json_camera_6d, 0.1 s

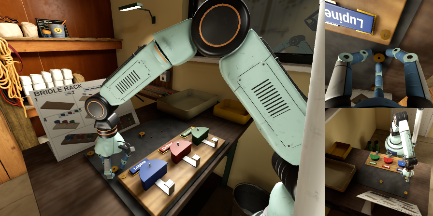R -174 220 540, 0 91 41, -85 21 -48, 38, tips 0 -27 147, 23 13 146, -23 14 147. Base. Camera 446, 0 -91 -41
{"arm": {"position": [-0.174, 0.220, 0.540], "rotation": [0.525, 0.348, -0.777, -0.851, 0.212, -0.480], "gripper": 0.038, "thumb": [0.000, -0.027, 0.147], "index": [0.023, 0.013, 0.146], "middle": [-0.023, 0.014, 0.147]}, "base": [0.000, 0.000, 0.000]}

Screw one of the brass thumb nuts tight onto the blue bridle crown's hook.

{"arm": {"position": [-0.174, 0.219, 0.540], "rotation": [0.525, 0.349, -0.776, -0.851, 0.212, -0.481], "gripper": 0.035, "thumb": [0.000, -0.022, 0.147], "index": [0.019, 0.011, 0.146], "middle": [-0.021, 0.012, 0.147]}, "base": [0.000, 0.000, 0.000]}
